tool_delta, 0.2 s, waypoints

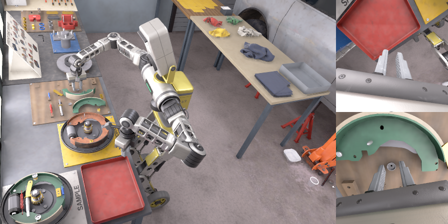R -390 1144 1324, 0 100 0, -84 0 -55, 32. L -18 929 699, 0 100 0, 46 0 89, 19. Base. Camera 1165, 13 68 72, 98 -18 0

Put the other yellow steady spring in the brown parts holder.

R535506451500500500496 L500500501 B500500500
